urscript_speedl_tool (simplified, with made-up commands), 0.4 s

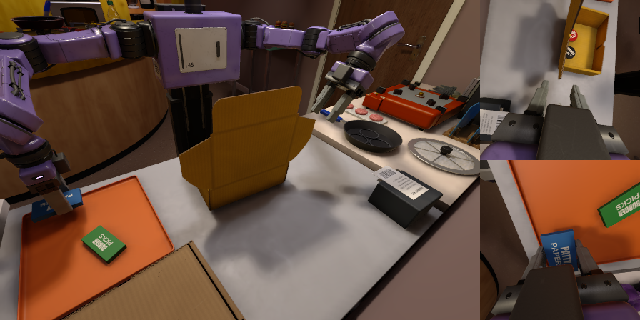R -411 409 349, 0 100 0, 58 -1 -82, 57. L 235 245 530, -46 86 -22, -48 -3 87, 45. Base. Camera 467, 2 62 79, 100 -4 0

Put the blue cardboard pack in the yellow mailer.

right: speedl(in_tool([0.203, 0.027, -0.080, -0.01, 0.00, 0.05]), a=5)
right: rq_move(110)
left: speedl(in_tool([0.000, 0.000, 0.000, 0.00, 0.00, 0.00]), a=5)
left: rq_move(134)
set_base([0.000, 0.000, 0.000])
